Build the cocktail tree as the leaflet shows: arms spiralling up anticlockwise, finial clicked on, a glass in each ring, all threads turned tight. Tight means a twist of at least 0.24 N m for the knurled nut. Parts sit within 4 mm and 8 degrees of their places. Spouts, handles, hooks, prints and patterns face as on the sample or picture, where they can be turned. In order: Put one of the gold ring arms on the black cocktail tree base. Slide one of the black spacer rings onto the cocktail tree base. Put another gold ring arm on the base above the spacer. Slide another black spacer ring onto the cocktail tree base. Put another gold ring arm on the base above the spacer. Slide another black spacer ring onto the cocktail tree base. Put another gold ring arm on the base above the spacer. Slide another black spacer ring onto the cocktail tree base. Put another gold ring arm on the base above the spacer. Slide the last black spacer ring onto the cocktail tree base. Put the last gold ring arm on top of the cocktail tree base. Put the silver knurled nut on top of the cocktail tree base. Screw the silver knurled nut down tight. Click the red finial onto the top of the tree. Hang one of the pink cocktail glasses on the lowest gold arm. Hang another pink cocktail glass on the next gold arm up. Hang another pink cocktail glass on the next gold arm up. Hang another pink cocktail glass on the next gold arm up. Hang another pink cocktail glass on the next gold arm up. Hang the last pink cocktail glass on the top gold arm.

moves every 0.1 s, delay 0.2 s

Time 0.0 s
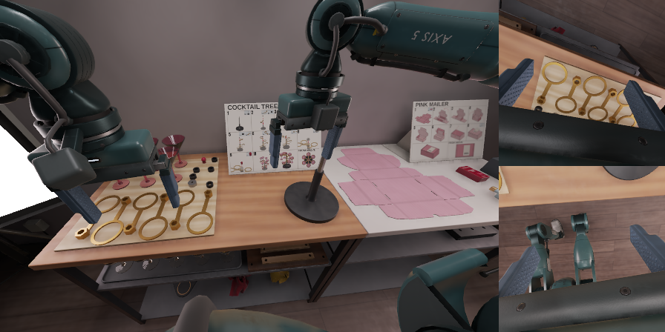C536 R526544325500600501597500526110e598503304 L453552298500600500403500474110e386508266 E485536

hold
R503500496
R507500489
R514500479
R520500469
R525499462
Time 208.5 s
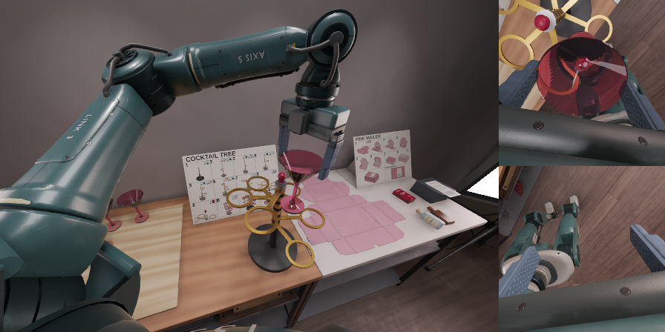C534 R576545246500600501591500457110e625514195 L532553326500600500560500420097e458509332 E525534

L511549491500505500500
L507549492500505500500
L504546493500504499500
L502536495500504499500
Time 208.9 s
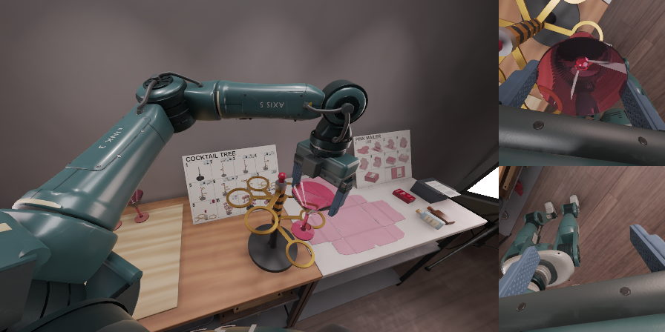C534 R576545246500600501591500457110e625514195 L537573323500600500553500415097e464519334 E525534

L501523497
L500511498500501500500
hold
hold
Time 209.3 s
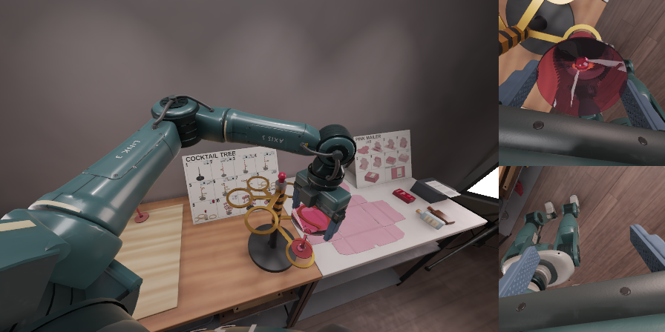C534 R576545246500600501591500457110e625514195 L538587321500600500549500413097e465525335 E525534

L500499500
hold
L500502500
L499508500
L499513500e502503500
L500515500
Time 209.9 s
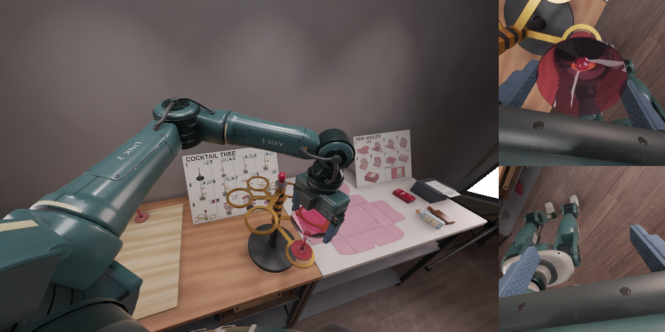C534 R576545246500600501591500457110e625514195 L538588321500600500549500413097e465526335 E525534

L500520500
L500528500
L500536500
L500542500
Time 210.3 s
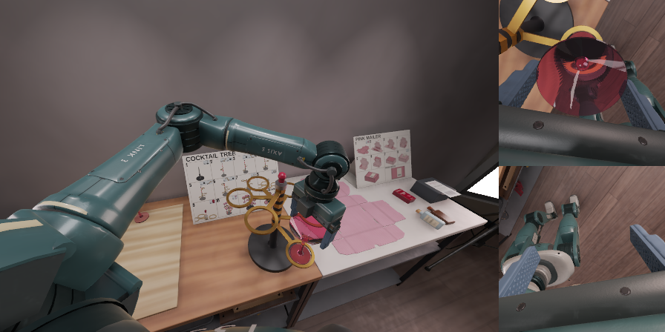C534 R576545246500600501591500457110e625514195 L538598321500600500549500413097e465530336 E525534

L500539499
L500532499
L500524500
L500516500
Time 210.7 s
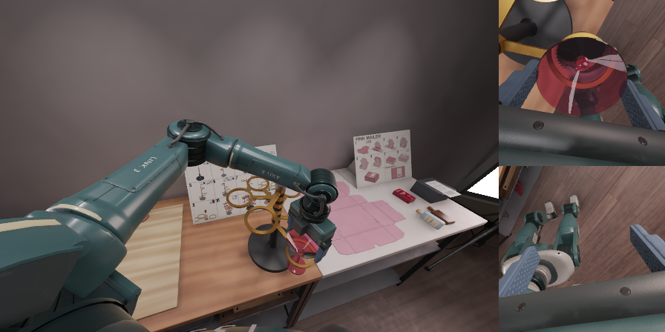C534 R576545246500600501591500457110e625514195 L538614321500600500549500413097e467539335 E525534

L500509500
hold
L500500500
hold
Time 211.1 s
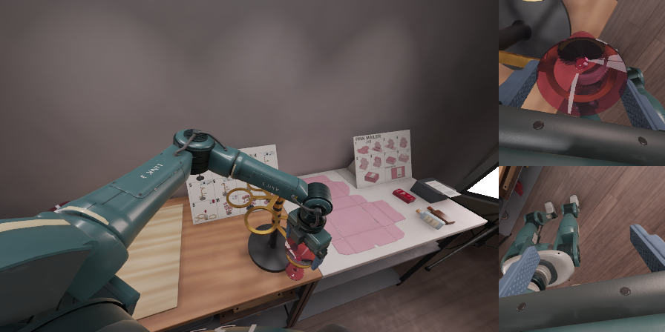C534 R576545246500600501591500457110e625514195 L538620321500600500549500413097e468542335 E525534

hold
L500499500500500500513
hold
L500500500
L500499500
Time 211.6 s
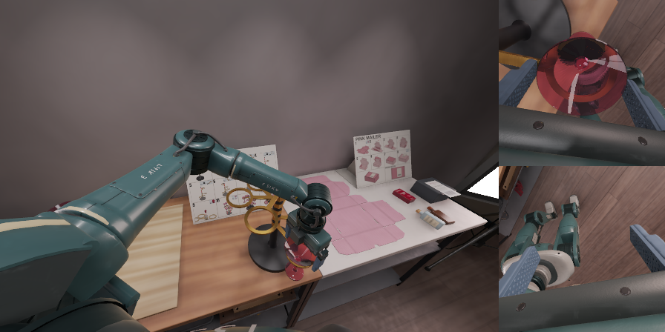C534 R576545246500600501591500457110e625514195 L538620321500600500549500413110e468542335 E525534

L500491500
L500480500500499500500
L500466500500497501500
L500454500500494501500e497472500
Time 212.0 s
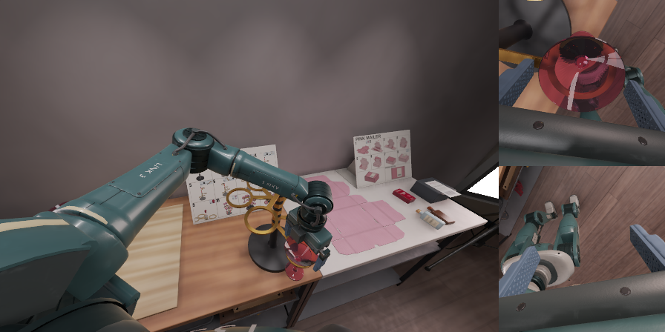C534 R576545246500600501591500457110e625514195 L538616321500600500550500413110e467540336 E525534

L500448500500492500500
L498447500500492500500
L492448504500492500500
L483452509500491501500
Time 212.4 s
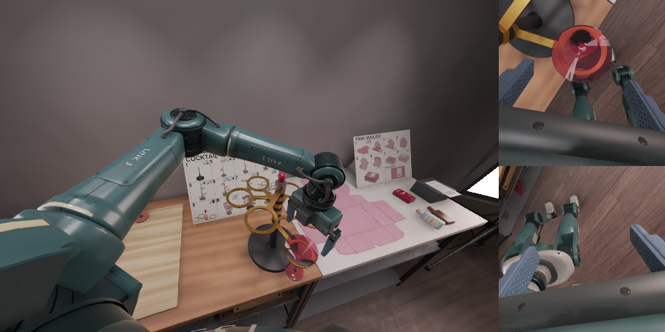C534 R576545246500600501591500457110e625514195 L537594321500600500559500419110e465527335 E525534

L472461515499491501500
L463470520499491500500
L456480523500490500500
L453488525500490501500
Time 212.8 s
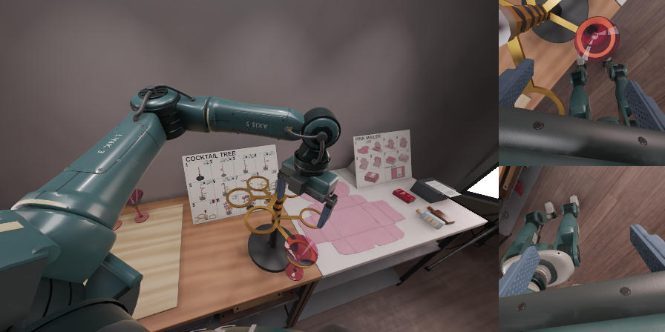C534 R576545246500600501591500457110e625514195 L526576327500600500569500428110e451519335 E525534

L452494525500490501500
L453498525500490500500e454502491
L451501524500490500500e455503488
L451503522500490501500
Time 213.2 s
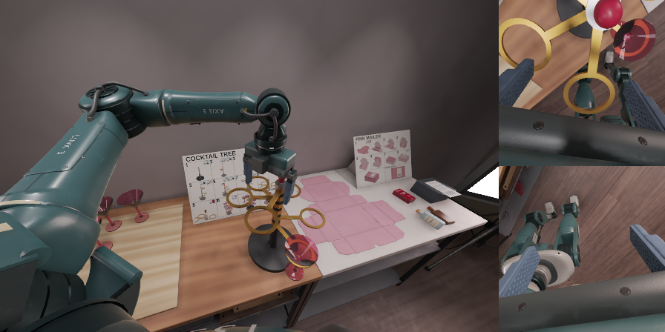C534 R576545246500600501591500457110e625514195 L505572338500600500580500440110e430520333 E525534

L450505520500489501500
L449505519500489501500
L448507516500488500500
L448509513500488500500
